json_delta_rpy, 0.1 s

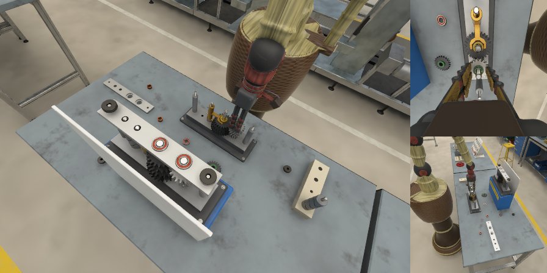R 428 73 140, 0 0 -100, -100 0 0, 38. Base. Camera 839 164 675, -46 -24 -86, -58 81 8

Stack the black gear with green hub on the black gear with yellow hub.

{"arm": {"position": {"x": 0.0, "y": -0.2, "z": 6.1}}}
